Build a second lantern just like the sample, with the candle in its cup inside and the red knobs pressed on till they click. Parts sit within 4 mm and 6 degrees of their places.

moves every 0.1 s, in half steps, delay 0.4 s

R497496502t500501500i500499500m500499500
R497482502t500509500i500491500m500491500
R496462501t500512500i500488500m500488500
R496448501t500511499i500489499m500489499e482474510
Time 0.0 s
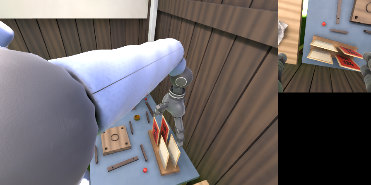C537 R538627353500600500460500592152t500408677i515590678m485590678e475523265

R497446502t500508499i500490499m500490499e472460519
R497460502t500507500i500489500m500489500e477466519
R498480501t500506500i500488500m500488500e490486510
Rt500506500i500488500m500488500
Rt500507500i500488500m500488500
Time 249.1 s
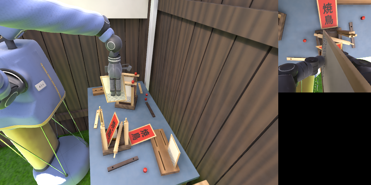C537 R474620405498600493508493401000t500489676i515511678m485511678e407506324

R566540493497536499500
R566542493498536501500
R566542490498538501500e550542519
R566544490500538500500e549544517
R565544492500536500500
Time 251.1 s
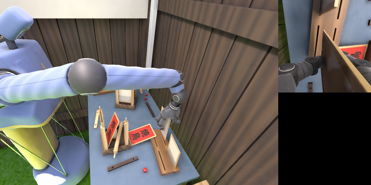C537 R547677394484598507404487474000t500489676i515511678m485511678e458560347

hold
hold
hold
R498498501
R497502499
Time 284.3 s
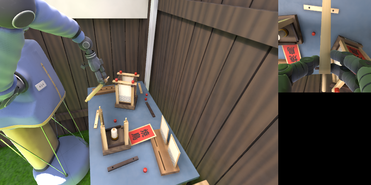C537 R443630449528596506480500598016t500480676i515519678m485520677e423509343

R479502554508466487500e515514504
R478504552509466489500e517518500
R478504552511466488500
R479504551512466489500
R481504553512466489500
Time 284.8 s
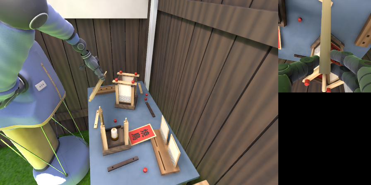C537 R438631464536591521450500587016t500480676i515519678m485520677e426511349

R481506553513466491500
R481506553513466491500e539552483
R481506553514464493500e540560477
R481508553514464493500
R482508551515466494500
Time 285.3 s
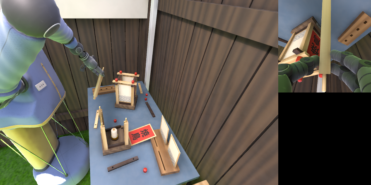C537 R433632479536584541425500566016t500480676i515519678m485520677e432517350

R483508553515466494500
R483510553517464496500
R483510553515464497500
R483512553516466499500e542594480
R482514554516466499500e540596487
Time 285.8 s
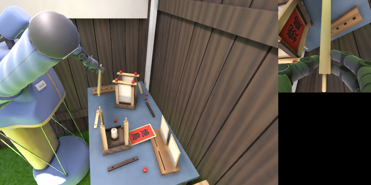C537 R428634493525575561408500539016t500480676i515519678m485520677e444531348

R482514554516466499500
R482516554517464500500
R484516555518464502500
R486520554517466503500
R485524552515468504500e526584516
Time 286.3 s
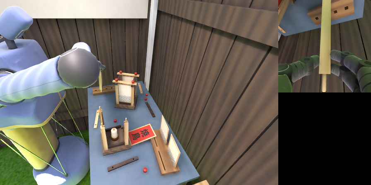C537 R423637508505566575400500508016t500480676i515519678m485520677e456554346

R486530544512472504500e521574520
R488532535509478503500
R494532519507488503500
R497528507
R497516502
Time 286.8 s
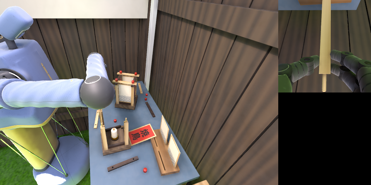C537 R418642522479554581403500476016t500480676i515519678m485520677e465578349

R497504502
hold
hold
hold
hold
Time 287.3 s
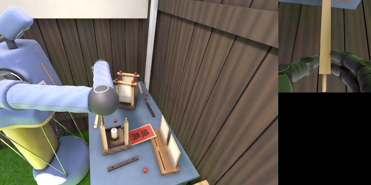C537 R416649527470550581406499466016t500480676i515519678m485520677e468590353

hold
R497500502
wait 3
R493502500
R488504496
R488506496
R492504498
R496502501
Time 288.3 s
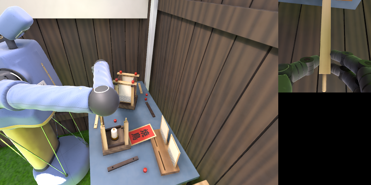C537 R416649527470550581406499466016t500480676i515519678m485520677e468590353

hold
hold
hold
hold
R497502502
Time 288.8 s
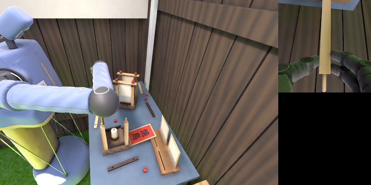C537 R414651526470550581406499466016t500480676i515519678m485520677e468591352

hold
R498502501
R498504501
R498506501
R498506504
R498508504
R497510502
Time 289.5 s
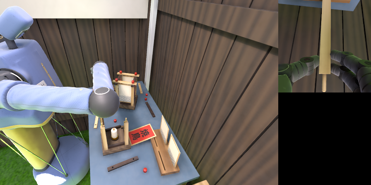C537 R414652526470550581406499466016t500480676i515519678m485520677e468592352

R498510501
R498508501
R498508501e499500498
R497508502e498500501
R497508502e499504498
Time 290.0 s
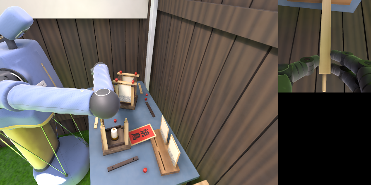C537 R414654526470550581406499466016t500480676i515519678m485520677e468594353

R498510501e499510498
R498508501e501512494
R498506501e501510494
Re499506496
hold
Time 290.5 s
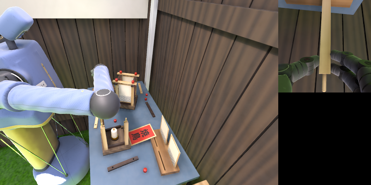C537 R414657526470550581406499466016t500480676i515519678m485520677e468594353

hold
hold
hold
hold
hold
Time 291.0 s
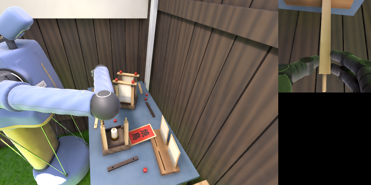C537 R414658526470550581406499466016t500480676i515519678m485520677e468596353

hold
hold
Rt500510496i500491497m500491497
Rt500502499i500498499m500498499
Rt500499500i500501500m500501500
Rt500498500i500503500m500503500
Rt500497500i500503500m500504500
Rt500495500i500505500m500505500
Rt500491500i500508500m500508500
Ri500507500
Ri500505500
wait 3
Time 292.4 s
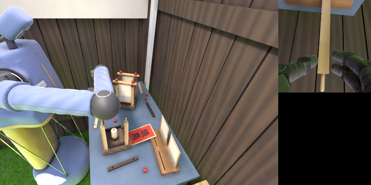C537 R414658526470550581406499466030t500473676i515525678m485526678e468596353

R503490486
R509474472
R510448469
R508428473497500499500e481442459
R514430464491508497500
R522446451485520496500
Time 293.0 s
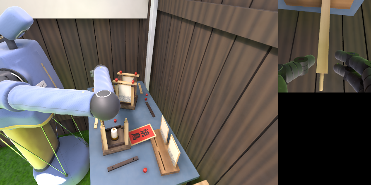C537 R415657525470550581406499466039t500469676i515530678m485530678e468595351

R527470437481526496500
R530490431478528496500e462420456
R531502429476528497500e461422461
R531508432474528498500e463428472
R531512432474528498500e465436478
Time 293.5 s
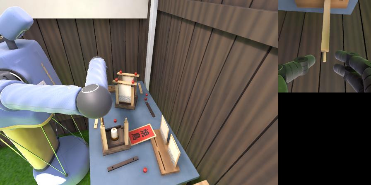C537 R419642514477555580404499473039t500469676i515530678m485530678e462579340

R532512431474530498500e466438482
R532516431474530501500e468442486
R532518431473528504500e470448492
R532520431475528505500e472454495
R534520433475530505500
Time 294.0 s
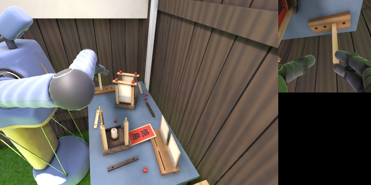C537 R429643494498571570400498499039t500469676i515530678m485530678e452559330

R532522431475530505500
R532524431476530507500
R532526431475530510500e487474502
R535528432476530512500e488478504
R535528432476530512500e493486500
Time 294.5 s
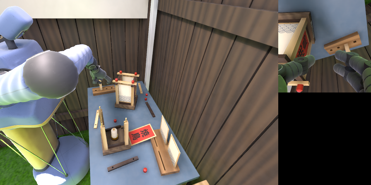C537 R439648474512585552404498527039t500469676i515530678m485530678e444546327

R535528432478530513500e497496499
R535530432479528512500e499500498
R537532430480528514500e502506496
R536534429480530516500e505512494
R536536429481530518500e507516495
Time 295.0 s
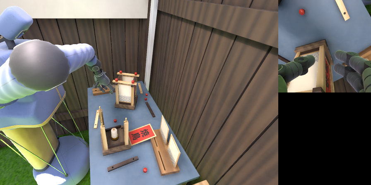C537 R449656454515594530415497553039t500469676i515530678m485530678e441541326

R535538432483530517500e507520493
R535540432484530519500e510526490
R536546429484528519500e515534490
R537550430487528519500e515536490
R533556438490526517500
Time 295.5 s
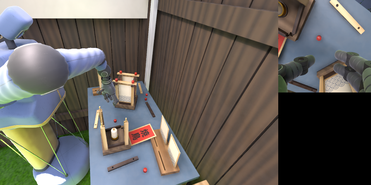C537 R459665434506599511433496574039t500469676i515530678m485530678e441543324

R527560447490522514500
R514552468493512507500
R503540491497504502500
R498520501
hold
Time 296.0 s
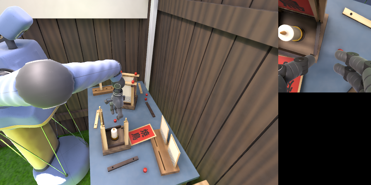C537 R469678415489599500455496589039t500469676i515530678m485530678e444551320

hold
hold
R494508502t500503500i500496500m500497500
R491518501t500504500i500495500m500496500
R491522501e505514497
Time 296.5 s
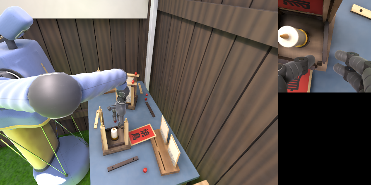C537 R471687410485599497461497592039t500469676i515530678m485530678e447558320

R494522502t500504500i500495500m500496500e505512497
R496522501i500497500m500496500e506516498
R498522501m500499500e507518495
R498522501m500498500e507518495
R498518501t500501500i500498500m500499500e505516497
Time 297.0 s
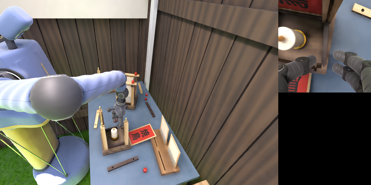C537 R470691410485599497461497592032t500472676i515526678m485527678e448559320

R498510501i500499500e502510496
Rt500502500i500498500m500499500
Rt500499500i500501500m500501500
Rt500502500i500498500m500499500
Rt500503500i500496500m500497500
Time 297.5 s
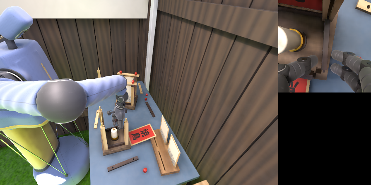C537 R469697410485599497461497592026t500475676i515523678m485524678e449563321

Rm500496500
Rt500504500i500495500m500496500
Ri500496500m500496500
Rt500504500i500495500m500496500
Ri500495500m500496500
Rt500504500i500495500m500496500
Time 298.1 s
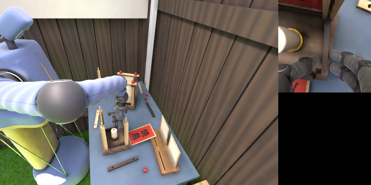C537 R469698410485599497461497592019t500478676i515519678m485521678e449563321

Rt500499501i500501500m500496501
Rm500496500
Ri500501499m500495500
Rt500503499i500497499m500499499
Rt500507498i500495499m500498499
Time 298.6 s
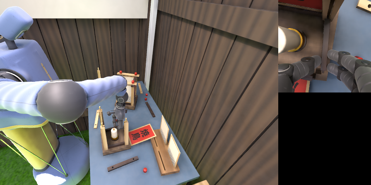C537 R469698410485599497461497592010t500482676i515514679m485516678e449563321

Rt500510496i500493498m500497498
Rm500495498
Rt500508497i500493498m500494498
hold
hold
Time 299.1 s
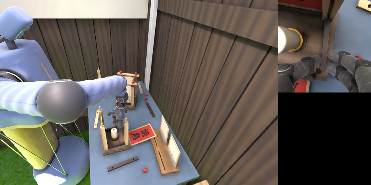C537 R469698410485599497461497592009t500482677i515514678m485513678e449563321

R498498501500502500500
R499498498500504500500
R499498498501506497500
R499498498501506497500
R499496498500504500500
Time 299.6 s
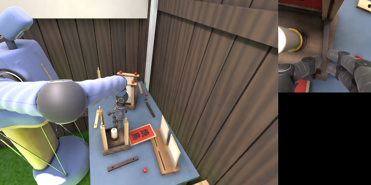C537 R469698410485599497461497592007t500483676i515514678m485513678e449563321

R499498498500504500500
R501498497500506500500
hold
R500498500500502500500
R498498501
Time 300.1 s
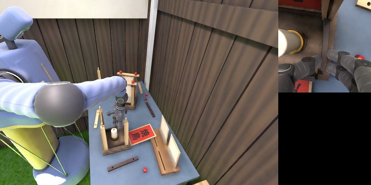C537 R470698409486599499465496594007t500483676i515514678m485513678e449564319

hold
hold
hold
R496498501
hold
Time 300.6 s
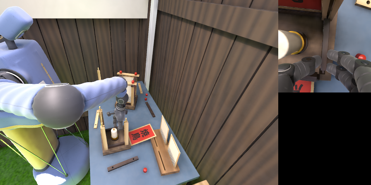C537 R470698409486599499468496595007t500483676i515513678m485513678e448565318

hold
R505496504
R513492508
R515488521
R516484537
R534476552497502499500e523486554
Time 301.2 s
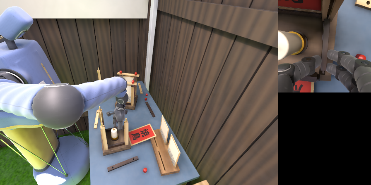C537 R470698409486599499468496595007t500483676i515514678m485513678e448565318

R553474563e529484573
R566492571497500499500
R569514571498500497500
R565532569498500497500
R557540560t500507497i500492497m500495498
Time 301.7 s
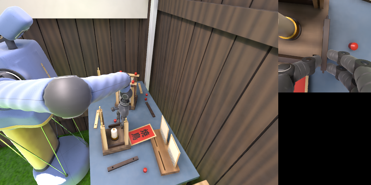C537 R477694417486599498469497595007t500483676i515514678m485513678e452563326

R537542540499502498500e525532553
R519534521
R506524508
R499516503
hold
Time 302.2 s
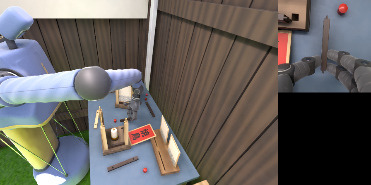C537 R495701435485599496469499595007t500483676i515513678m485513678e461567349

hold
R498498501
hold
Rt500506498i500495498m500496499
Rt500502499i500498499m500499499
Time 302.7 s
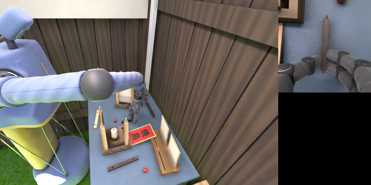C537 R496706437486599496469499595007t500483676i515513678m485513678e464571353

Rt500499500i500501500m500501500
Rt500498500i500502500m500502500
Rt500497500i500503500m500503500
Rt500496500i500504500m500504500
Rt500495500i500507500m500507500
Rt500497500i500506500m500506500
hold
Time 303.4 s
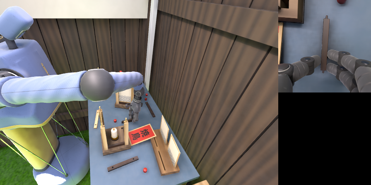C537 R496706437486599496469499595011t500481677i515515678m485515678e464571353

hold
hold
hold
R498476501t500492500i500508500m500508500
R498452501500498500500t500487500i500513500m500514500
R493430497499490498500t500488500i500512500
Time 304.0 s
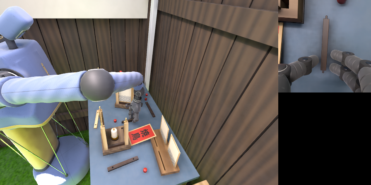C537 R496706437486599496469499595023t500476677i515522678m485522678e464571353

R490418492499480498500e479442495
R488426486500470500500e477440494
R486442483500464500500
R485454481500462500500
R484458480502462499500
